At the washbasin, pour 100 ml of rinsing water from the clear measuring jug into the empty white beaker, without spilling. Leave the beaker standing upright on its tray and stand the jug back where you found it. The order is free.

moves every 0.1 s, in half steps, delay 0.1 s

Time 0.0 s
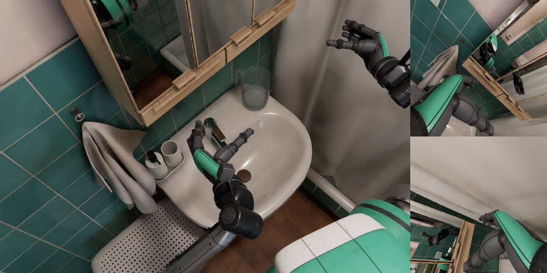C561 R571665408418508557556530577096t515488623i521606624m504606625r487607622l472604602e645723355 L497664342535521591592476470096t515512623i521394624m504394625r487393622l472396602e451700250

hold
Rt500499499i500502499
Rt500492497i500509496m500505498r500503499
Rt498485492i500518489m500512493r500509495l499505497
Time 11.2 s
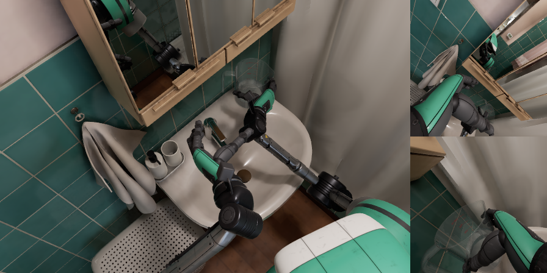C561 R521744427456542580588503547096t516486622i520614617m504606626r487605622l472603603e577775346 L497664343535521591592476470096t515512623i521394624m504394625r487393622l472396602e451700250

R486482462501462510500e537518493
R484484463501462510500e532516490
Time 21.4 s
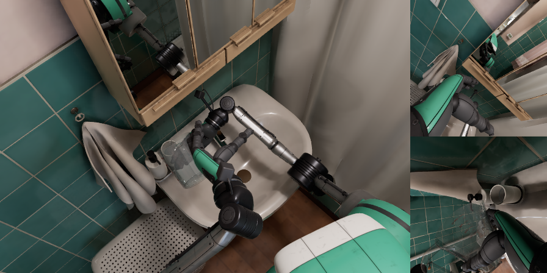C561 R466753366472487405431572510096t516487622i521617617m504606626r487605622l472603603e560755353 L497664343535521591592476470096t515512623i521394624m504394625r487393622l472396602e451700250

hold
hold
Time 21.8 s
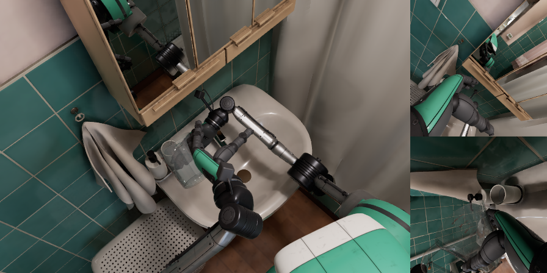C561 R466752366472487405431572510096t516487622i521617617m504606626r487605622l472603603e560755353 L497664343535521591592476470096t515512623i521394624m504394625r487393622l472396602e451700250

hold
hold
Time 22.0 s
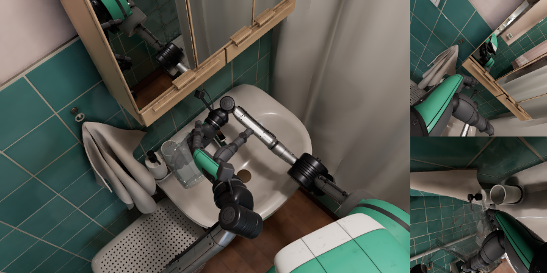C561 R466752366472487405431572510096t516487622i521617617m504606626r487605622l472603603e560755353 L497664343535521591592476470096t515512623i521394624m504394625r487393622l472396602e451700250

hold
hold
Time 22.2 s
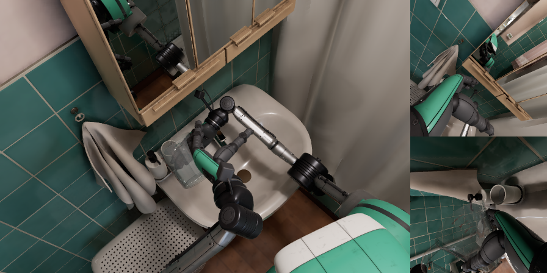C561 R466752366472487405431572510096t516487622i521617617m504606626r487605622l472603603e560755353 L497664343535521591592476470096t515512623i521394624m504394625r487393622l472396602e451700250

hold
hold
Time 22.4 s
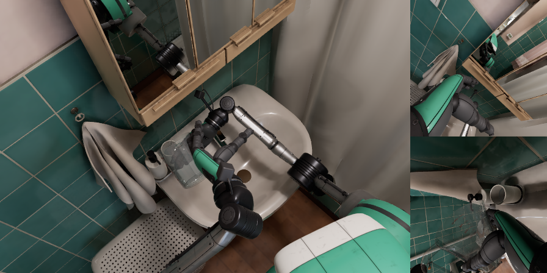C561 R466752366472487405431572510096t516487622i521617617m504606626r487605622l472603603e560755353 L497664343535521591592476470096t515512623i521394624m504394625r487393622l472396602e451700250

R505488497505500505500
R512480497510502508500e525512508
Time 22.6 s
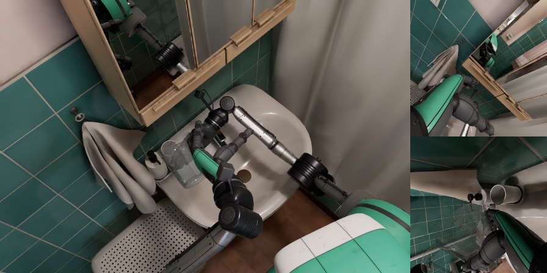C561 R466752366472487405431572510096t516487622i521617617m504606626r487605622l472603603e560755353 L497664343535521591592476470096t515512623i521394624m504394625r487393622l472396602e451700250

R520476499515510511500
R528476503517518510500
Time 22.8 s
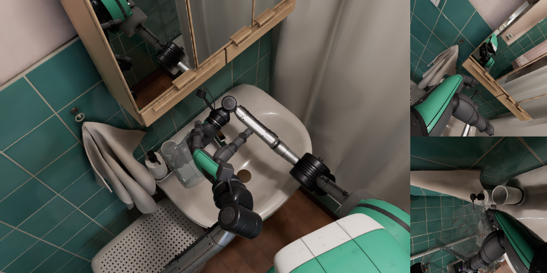C561 R468750366471490405429569515096t516487622i521617617m504606626r487605622l472603603e562756354 L497664343535521591592476470096t515512623i521394624m504394625r487393622l472396602e451700250

R535472510519526512500
R539472517521530511500t496520502i500492503r502490503
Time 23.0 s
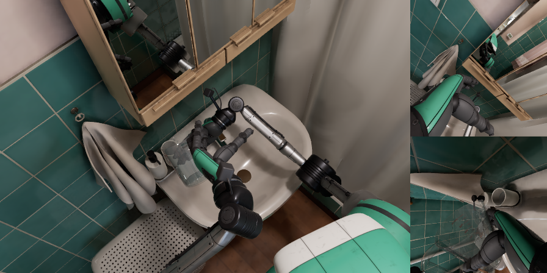C561 R470748366464496407428564525096t516487622i521617617m504606626r487605622l472603603e567760354 L497664343535521591592476470096t515512623i521394624m504394625r487393622l472396602e451700250

R543474522521532509500
R546476526518532508500
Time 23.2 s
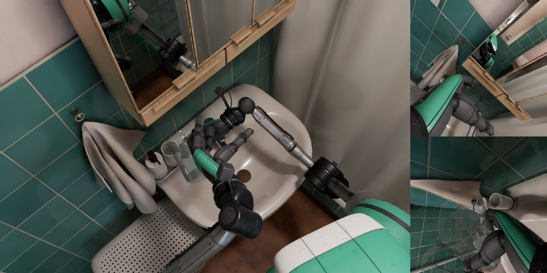C561 R474746369454502411429559538096t516487622i521616616m504606626r488606622l472603603e574765354 L497664343535521591592476470096t515512623i521394624m504394625r487393622l472396602e451700250

R545480530518532508500
R545482530518534506500
